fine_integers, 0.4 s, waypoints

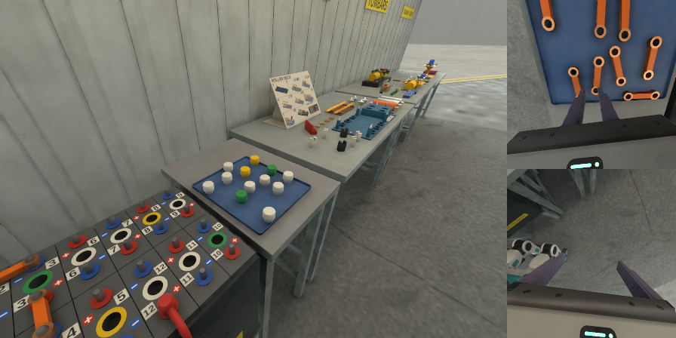R 302 -527 208, 0 0 -100, 0 -100 0, 128. L 134 699 73, -5 -6 -100, 71 -70 1, 30. Base. Camera 158 -12 465, 83 -11 -54, -13 -99 0
30194,-52696,20827,-31408,-3,-4,12800,13420,69868,7273,28623,11910,-1055,2952,0,0,0

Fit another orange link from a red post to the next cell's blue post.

30195,-52701,20818,-31416,-2,0,12800,11047,73374,5742,28596,11991,-1504,2952,-1,-2,-3
